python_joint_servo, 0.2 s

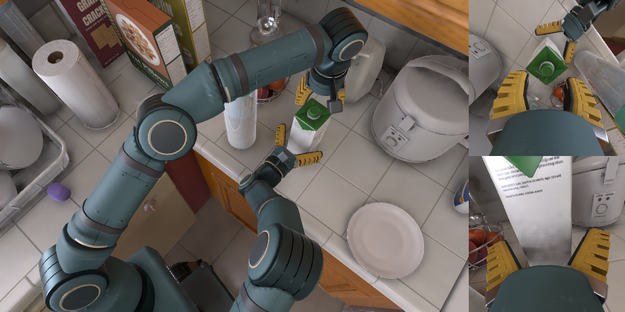R joints -24 70 6 95 20 -75 -30, 675 135 1051, 99 13 0, 13 -99 0, 87. L joints -3 53 22 43 -36 93 -120, 694 137 1226, 0 0 -100, -68 74 0, 53. Torso joints 186. Camera 310 -79 1845, 22 34 -91, 77 -63 -5
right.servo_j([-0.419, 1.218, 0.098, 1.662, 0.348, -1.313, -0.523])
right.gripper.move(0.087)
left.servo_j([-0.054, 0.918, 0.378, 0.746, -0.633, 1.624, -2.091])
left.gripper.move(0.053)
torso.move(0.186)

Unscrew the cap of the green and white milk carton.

right.servo_j([-0.417, 1.229, 0.095, 1.627, 0.345, -1.290, -0.528])
right.gripper.move(0.047)
left.servo_j([-0.031, 0.909, 0.377, 0.824, -0.630, 1.562, -2.072])
left.gripper.move(0.045)
